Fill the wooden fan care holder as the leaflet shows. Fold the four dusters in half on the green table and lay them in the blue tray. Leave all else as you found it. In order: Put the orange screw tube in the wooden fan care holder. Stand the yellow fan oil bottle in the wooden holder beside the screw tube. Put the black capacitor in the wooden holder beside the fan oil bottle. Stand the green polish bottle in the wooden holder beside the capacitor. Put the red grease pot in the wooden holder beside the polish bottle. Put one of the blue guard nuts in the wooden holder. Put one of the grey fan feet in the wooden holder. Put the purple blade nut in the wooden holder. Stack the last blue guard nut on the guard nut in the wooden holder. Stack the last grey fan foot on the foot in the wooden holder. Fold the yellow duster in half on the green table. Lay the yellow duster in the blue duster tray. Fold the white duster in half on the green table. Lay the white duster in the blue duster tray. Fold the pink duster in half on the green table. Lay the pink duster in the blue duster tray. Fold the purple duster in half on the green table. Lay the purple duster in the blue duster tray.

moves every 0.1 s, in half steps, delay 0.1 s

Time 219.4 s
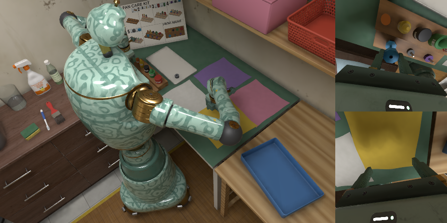C552 R523785457499600500560501420110e527716385 L399791571500600500570500428038e339696567

L500526500
L500512500
hold
hold
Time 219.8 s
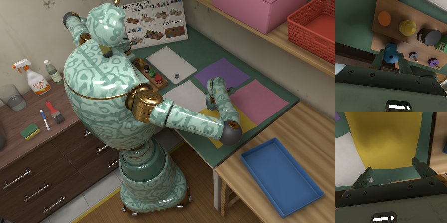C552 R523785457499600500560501420110e527716385 L399798571500600500570500428038e342698568

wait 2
L500500500
L500502500
L498506500
L498510500
L500516498
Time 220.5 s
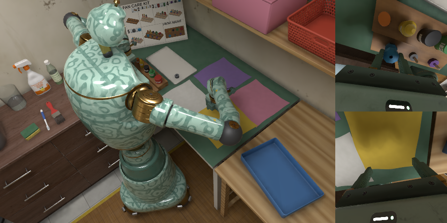C552 R523785457499600500560501420110e527716385 L399798571500600500570500428038e342698568

L500522498
L498522500
L498520500
L500512498
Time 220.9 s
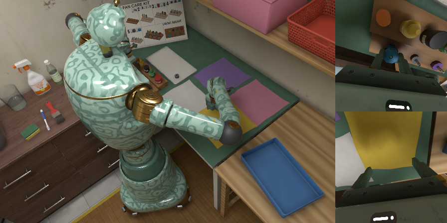C552 R523785457499600500560501420110e527716385 L398802571500600500570500428038e344700569

hold
hold
hold
L500498500500500500514
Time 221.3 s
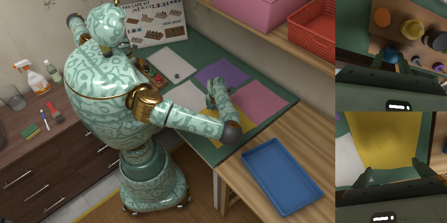C552 R523785457499600500560501420110e527716385 L399804571500600500570500428038e345701570

hold
hold
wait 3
L498480500
L498456500
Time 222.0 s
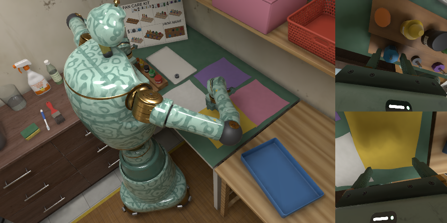C552 R523785457499600500560501420110e527716385 L399804571500600500570500428052e344700569

L500434500
L502422498
L510424498
L523436495
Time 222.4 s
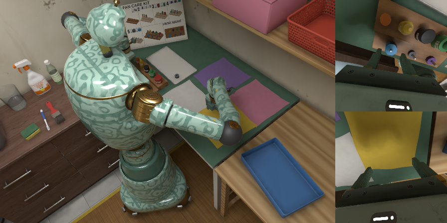C552 R523785457499600500560501420110e527716385 L399791571500600500570500428052e339696567

L548460491
L571482484
L584496482
L586500483
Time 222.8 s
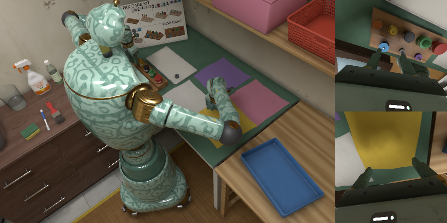C552 R523785457500600500560501420110e527716385 L410782569500600500570500428052e347699571

L586500483e580526532
L586498483e581520528
L586498483e582522522
L586500483e582518518
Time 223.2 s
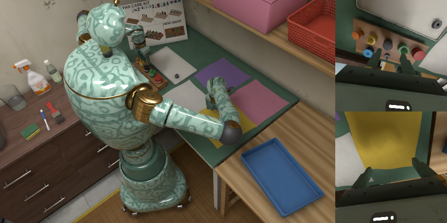C552 R523785457500600500560501420110e527716385 L429782565500600500570501428052e364704577

L586498483e583518513
L588498483e584518507
L586500481498500498500
L586500483
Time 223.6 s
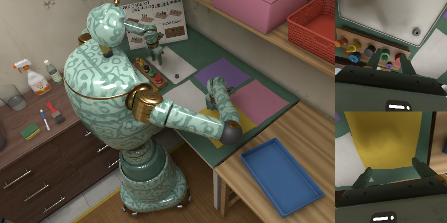C552 R523785457500600500560501420110e527716385 L445782562500600500570501428052e379707578

L586498483
L581502484
L565518486
L546538489
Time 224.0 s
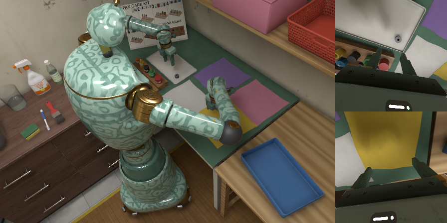C552 R523785457500600500560501420110e527716385 L464782559500600500570500428052e396710577

L523562495
L506576499
L498578500
L498572500
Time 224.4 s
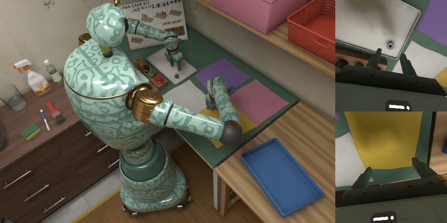C552 R523785457500600500560501420110e527716385 L470794557500600500570500428052e404717573

L498556500
L498540500
L498530500
L498524500
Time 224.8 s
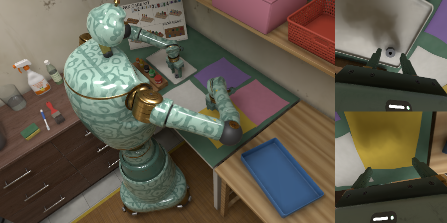C552 R523785457499600500560501420110e527716385 L470807557500600500570500428052e406723570

L498516500
L500504500
hold
hold
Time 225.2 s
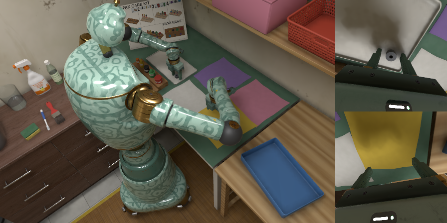C552 R523785457499600500560501420110e527716385 L470811557500600500570500428052e406725569

hold
hold
hold
L500498500
hold
hold
L500500500500500500496
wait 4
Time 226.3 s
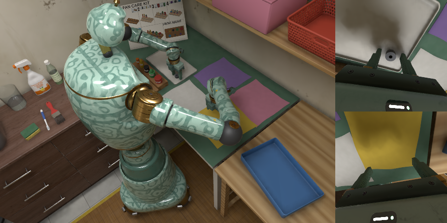C552 R523785457499600500560501420110e527716385 L470811557500600500570500428052e406725569

L500498500500500500496
hold
L500498500500500500496
hold
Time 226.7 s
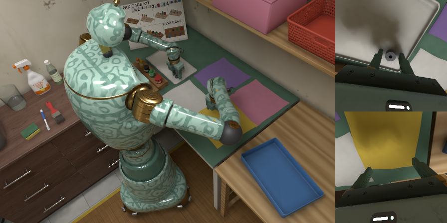C552 R523785457499600500560501420110e527716385 L470811557500600500570500428044e406725569

L498500500500500500496
hold
L498500500500500500496
hold
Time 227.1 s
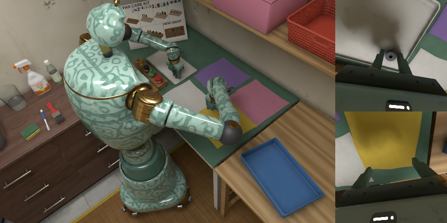C552 R523785457499600500560501420110e527716385 L470811557500600500570500428036e406725569

L500498498500500500496
hold
L500498500500500500496
hold
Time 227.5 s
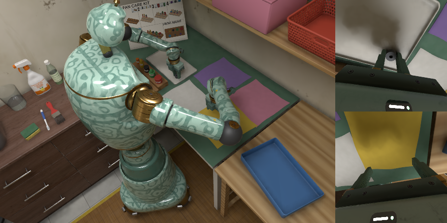C552 R523785457499600500560501420110e527716385 L470811557500600500570500428027e406725569

hold
hold
L500500500500500500496
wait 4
L498480498
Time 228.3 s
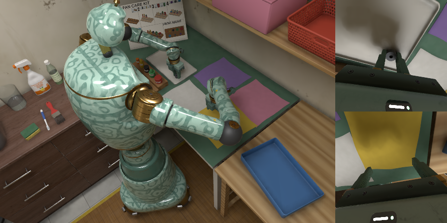C552 R523785457499600500560501420110e527716385 L470811557500600500570500428027e406725569

L498460500
L500438500
L500426500
L500420500
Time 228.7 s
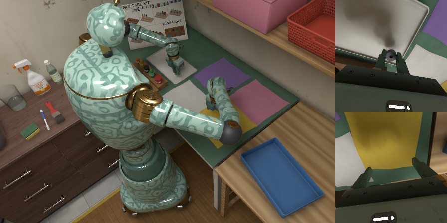C552 R523785457499600500560501420110e527716385 L470801557501600500570500428027e405721571

L496420499
L488430498e481468515
L474444500e472476514
L452466499
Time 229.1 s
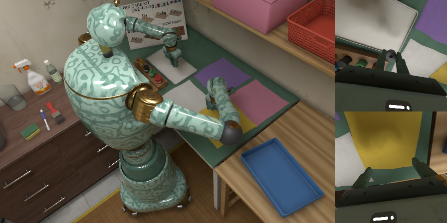C552 R523785457499600500560501420110e527716385 L469785557501600500570500428027e402712575

L436482496
L424494495
L420500496
L418502496
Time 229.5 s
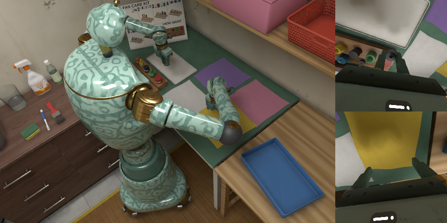C552 R523785457499600500560501420110e527716385 L455781557501600500570499428027e390709578

L418500496
L418498496
L418500496
L418500496
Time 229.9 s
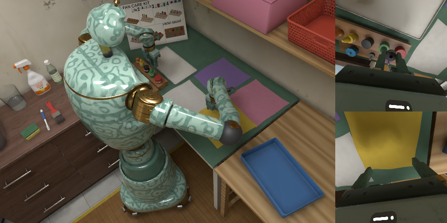C552 R523785457499600500560501420110e527716385 L435781556501600500570499428027e369705578

L420500496502500502500
L420502496
L424504495
L438512495
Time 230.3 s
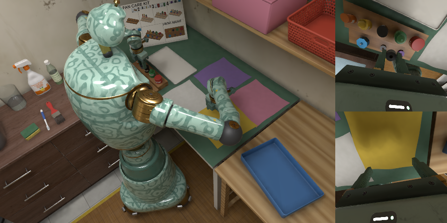C552 R523785457499600500560501420110e527716385 L419782555500600500570500428027e357702575

L456524497
L478530499
L494530501
L500518500
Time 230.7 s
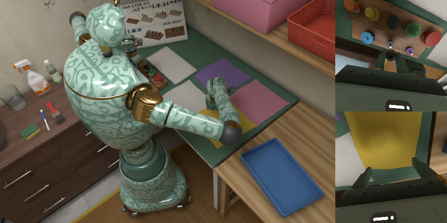C552 R523785457499600500560501420110e527716385 L412787554500600500570500428027e349701572

hold
hold
L498512500
L498524502
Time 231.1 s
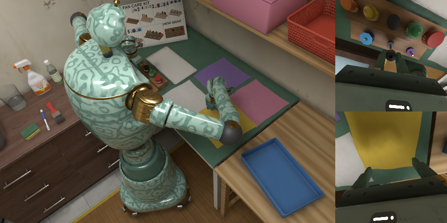C552 R523785457500600500560501420110e527716385 L412789554500600500570500428027e350702572

L498532502
L500532500
L500528498
L500518498
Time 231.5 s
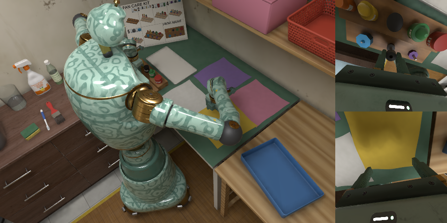C552 R523785457499600500560501420110e527716385 L411795555500600500570500428027e352704572

L498508500
L498502500
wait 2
L500500500
L500502500
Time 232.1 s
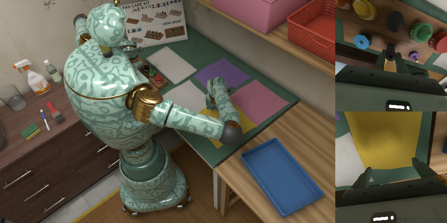C552 R523785457499600500560501420110e527716385 L411797555500600500570500428027e352705573

L500506500
L500510500
L500516500
L500520500
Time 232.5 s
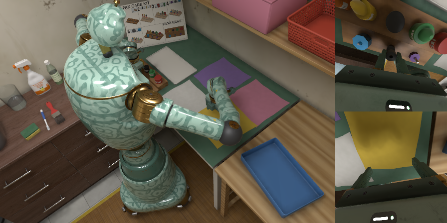C552 R523785457499600500560501420110e527716385 L411799555500600500570500428027e353706573

L500522498
L498520498
L498512500
hold
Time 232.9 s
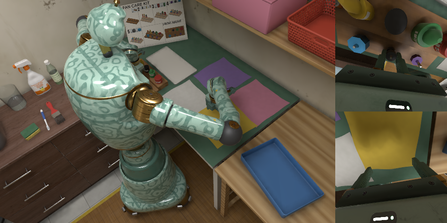C552 R523785457499600500560501420110e527716385 L411804555500600501570501428027e355708573

L500500498
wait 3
L500498500500500500510
L500498500500500500509
hold
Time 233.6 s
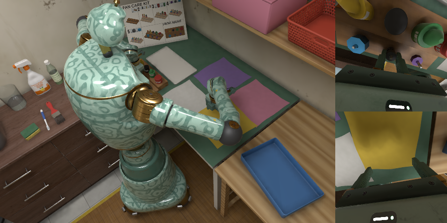C552 R523785457499600500560501420110e527716385 L411804555500600500570501428037e355708573

hold
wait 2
R491496505500500500460 L498480500
R482492509500502500460 L498458500
R472486514500504500460 L500438500
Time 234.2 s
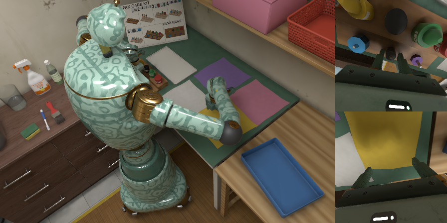C552 R522785457499600500560501420105e528716386 L411802555500600500570500428036e354708573

R465484519500504500462 L500424500
R464482521 L500418500
R464482521500504500500 L505420497
R463484521 L516432490
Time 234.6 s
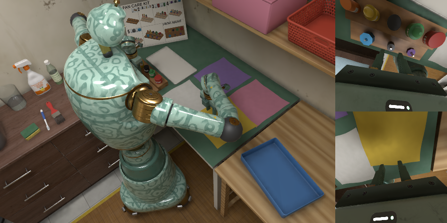C552 R515782461500600500559501419036e528717390 L411787555500600500570500428036e349701571

R463484521500504500500 L529446480500502500500
R465482519500504500500 L545462470500504500500
R464482521500504500500 L557474460498504500500
R464484521 L565484455498504500500e585520527
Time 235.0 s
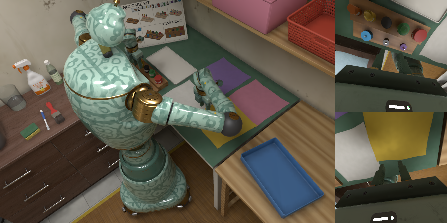C552 R508778466500600500556500417036e529717396 L417775551500600501569500427036e352700573

R464484521500504500500 L568488454500506500500e595518525
R463484521500504500500 L570488452500506500500
R463482519500504500500 L570488450498504500500
R463482519 L568488452498504498500
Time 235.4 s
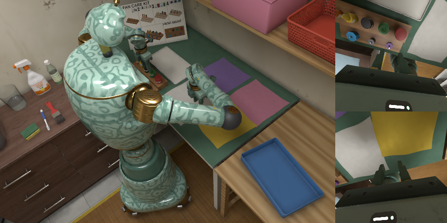C552 R499774471500600500553500415036e530718406 L434772539500600500566500424036e377706579

R464482521500504500500 L568488452500506498500
R464484521 L568488452500506500500
R464484521500504500500e500492542 L568488452500504500500
R467484519e498490540 L563490457498504498500
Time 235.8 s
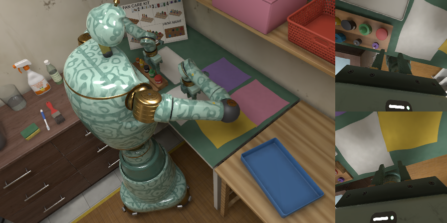C552 R491770475500600500551500414036e529717415 L449769529500600500563500422036e398708577

R469484518500502500500 L556490462498504498500
R474488512500502500500 L543492470
R483492508 L530494476500502500500
L516496488500502500500
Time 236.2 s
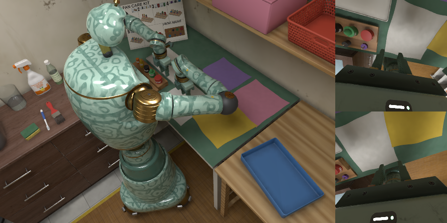C552 R485768479501600500550500413036e529716420 L459768522500600500561500421036e409708574

R498498502 L505498497
hold
hold
hold
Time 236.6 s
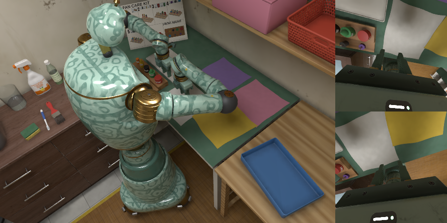C552 R485767479500600500549500413036e528716421 L461767521500600500560500420036e411708573

hold
B500498500
R498500500 B500490500
B500480500
B500470500
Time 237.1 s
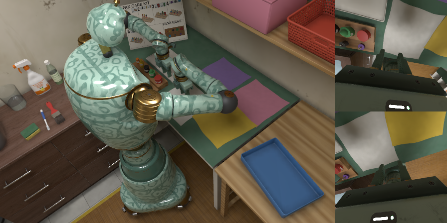C552 R485767478501600500549499413036e529716420 L461767520500600500560499420036e412708572

B500461499
B499453499
B499448500
B500446500
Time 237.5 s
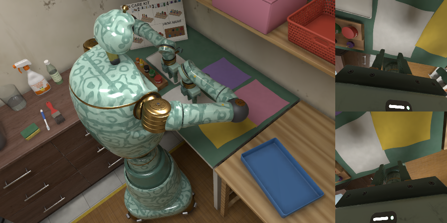C552 R495767465500600500549499413036e539716407 L471767507500600500560500420036e422708559

B500446500
B499448499
B499452499
B500457500
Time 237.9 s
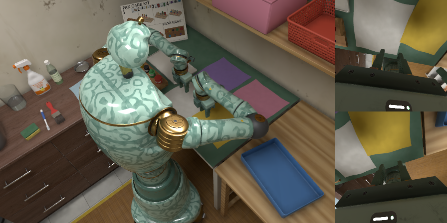C552 R509767446500600500549500413036e553716388 L486767488500600500560500420036e436708540

B500465500
B500474500
B500484500
hold
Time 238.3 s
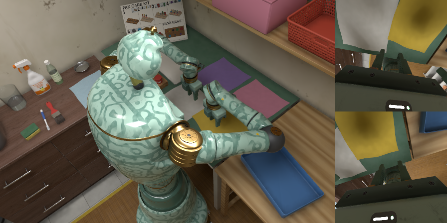C552 R519767433500600500549500413036e562716375 L495767475500600500560500420036e445708527

hold
hold
hold
hold
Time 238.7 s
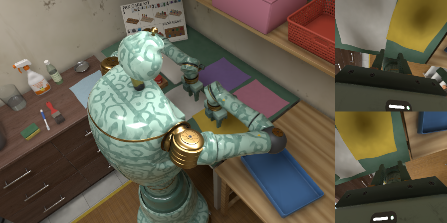C552 R519767433500600500549500413036e563716374 L495767474500600500560500420036e446708526

R500502498 L500502498
R498512500e509482507 L498512500e508492503
R500528502e518476515 L500528500e513494508
R502542500e520488517 L502542500e515506508
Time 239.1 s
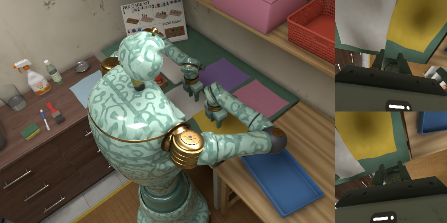C552 R519769432501600500549500413036e564715375 L495769474500600500560500420036e447708526

R500552500500500502500e516500517 L500552500e515518508
R498546500e514508516 L498548500e513522508
R498540498e512514514 L500540500e513524508
R500538498e512516514 L500538500e513524508
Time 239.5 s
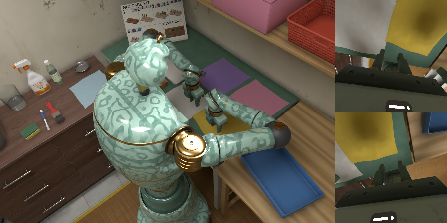C552 R519779432500600500549500413036e567714379 L496779474500600500560500420036e450711528

R500538500e511512518 L498536500e515522508
R498528500e511508518 L498530500e515518508
R498514500e508494515 Le511504506
R500502500500500498500e503486509
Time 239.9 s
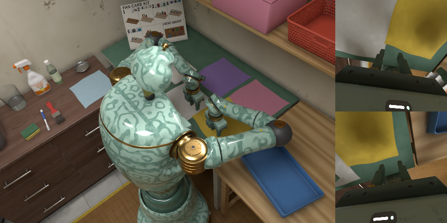C552 R519787432500600500549500413036e570717382 L495787474500600500560500420036e453716530

hold
R498500498500500500500
hold
R500500500500500500504 L500502500500500500504
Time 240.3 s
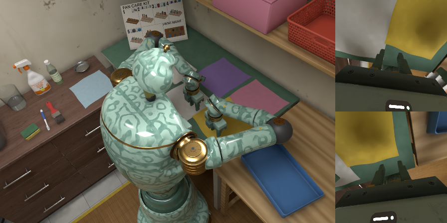C552 R519787432501600500549500413036e570715383 L495787474500600500560500420036e453715530

R498510498 L501510496500502500500
R498524498 L501524494500506500500
R499540496 L505540491500510500500
R499550496 L508550489500512500500
